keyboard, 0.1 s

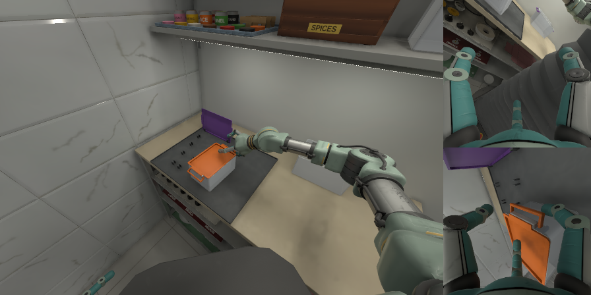R 35 521 587, -59 62 52, -6 61 -79, 90, tips 0 -53 147, 47 26 146, -46 26 146. L -241 527 36, 69 32 64, 44 -90 -2, 142, tips 0 82 147, 71 -41 147, -71 -41 147. Base. Camera 640, 0 67 74, 100 0 0

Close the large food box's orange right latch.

R> r6
